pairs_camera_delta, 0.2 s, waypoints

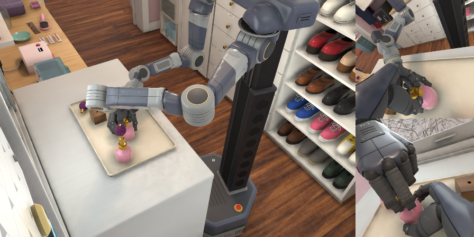R -196 43 1231, 29 94 -16, -93 24 -29, 52, tips 16 13 124, 24 80 125, 7 79 126, -10 43 56, -22 42 50. L -190 12 1190, -2 71 71, -33 66 -67, 20, tips 16 -30 124, 24 -63 125, 7 -66 125, -10 -43 56, -22 -42 51. Base. Camera 936, 3 -71 -70

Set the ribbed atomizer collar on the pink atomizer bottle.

R: position x=+0 y=+1 z=+1 rotation rx=+0.0 ry=-0.1 rz=-0.1 grip=-15 thumb thumb_x=-2 thumb_y=+22 thumb_z=-3 index index_x=-1 index_y=-9 index_z=-1 middle middle_x=+0 middle_y=-11 middle_z=-2 ring ring_x=+0 ring_y=-1 ring_z=+0 little little_x=+1 little_y=+0 little_z=+0 | L: position x=-2 y=+0 z=+0 rotation rx=-0.6 ry=+15.3 rz=+15.1 grip=-15 thumb thumb_x=-1 thumb_y=-16 thumb_z=-5 index index_x=-2 index_y=+8 index_z=-3 middle middle_x=+0 middle_y=+10 middle_z=-4 ring ring_x=+0 ring_y=+0 ring_z=+0 little little_x=+0 little_y=+0 little_z=+0 | base forward=+0 left=+0 turn_left=+0.0
